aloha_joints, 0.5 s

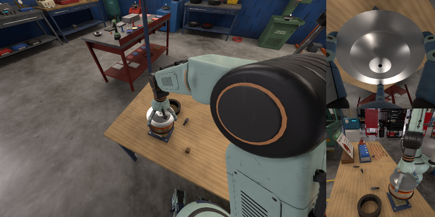R joints -41 26 94 -6 54 -46, 385 343 189, 0 1 -100, 0 100 1, 142, tips 0 -86 143, 75 43 143, -75 42 143. Torso joints 284. Base. Camera 45 231 709, 60 17 -78, 27 -96 0
[-0.721, 0.453, 1.638, -0.097, 0.951, -0.798, 1.00, 0.000, -0.086, 0.143, 0.075, 0.043, 0.143, -0.075, 0.042, 0.143, 0.284, 0.000, 0.000, 0.000]

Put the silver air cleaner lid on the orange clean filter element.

[-0.717, 0.460, 1.669, -0.101, 0.901, -0.796, 0.99, 0.000, -0.062, 0.150, 0.044, 0.026, 0.151, -0.041, 0.023, 0.151, 0.284, 0.000, 0.000, 0.000]
